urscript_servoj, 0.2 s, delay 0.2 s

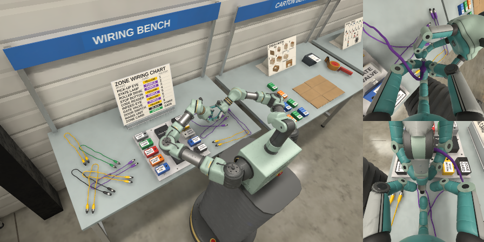R joints 71 47 -72 107 -89 65 -116, 478 -64 149, 0 78 -63, 85 -33 -41, 30, tips 0 -23 132, 20 11 133, -19 11 132. L joints 78 26 -69 104 -110 83 -40, 477 -45 184, -1 -63 -77, 0 -77 63, 9, tips 0 12 146, 11 -6 147, -11 -6 146. Torso joints 375. Base. Camera -163 764 1332, 48 -42 -77, -58 -81 9
servoj([1.2374, 0.8151, -1.2518, 1.8674, -1.5503, 1.1378, -2.0319]) # right
rq_move(202) # right
set_thumb([0.000, -0.023, 0.132]) # right
set_index([0.020, 0.011, 0.133]) # right
set_middle([-0.019, 0.011, 0.132]) # right
servoj([1.3584, 0.4601, -1.2023, 1.8130, -1.9167, 1.4433, -0.7008]) # left
rq_move(239) # left
set_thumb([0.000, 0.012, 0.146]) # left
set_index([0.011, -0.006, 0.147]) # left
set_middle([-0.011, -0.006, 0.146]) # left
set_torso([0.375])
set_base([0.000, 0.000, 0.0000])

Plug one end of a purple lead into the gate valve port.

servoj([1.2396, 0.8488, -1.2494, 1.8705, -1.5372, 1.1595, -2.0601]) # right
rq_move(201) # right
set_thumb([0.000, -0.024, 0.132]) # right
set_index([0.020, 0.011, 0.132]) # right
set_middle([-0.020, 0.011, 0.132]) # right
servoj([1.3653, 0.4637, -1.2013, 1.8129, -1.9133, 1.4509, -0.6991]) # left
rq_move(255) # left
set_thumb([0.000, 0.001, 0.140]) # left
set_index([-0.005, 0.003, 0.137]) # left
set_middle([0.004, 0.002, 0.137]) # left
set_base([0.000, 0.000, -0.0003])
